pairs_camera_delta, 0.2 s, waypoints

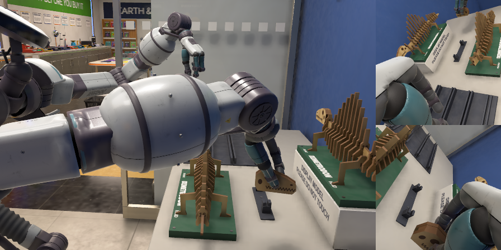R 198 118 724, 38 89 26, 23 -36 90, 13, tips 21 40 153, 30 73 155, 5 74 155. L 19 -210 1343, -2 96 28, -65 -22 72, 3, tips 21 -41 153, 24 -75 155, 9 -54 93. Base. Camera 489, 1 -96 -28

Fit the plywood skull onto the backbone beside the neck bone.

R: position x=-8 y=-17 z=+26 rotation rx=+0.6 ry=-8.9 rz=-2.3 grip=-13 thumb thumb_x=+2 thumb_y=+23 thumb_z=-7 index index_x=+0 index_y=-15 index_z=-6 middle middle_x=+1 middle_y=-7 middle_z=-3 | L: position x=+0 y=+1 z=+0 grip=+1 thumb thumb_x=+0 thumb_y=+0 thumb_z=+0 index index_x=+0 index_y=+0 index_z=+0 middle middle_x=+0 middle_y=+0 middle_z=-1 | base forward=+0 left=+0 turn_left=+0.0
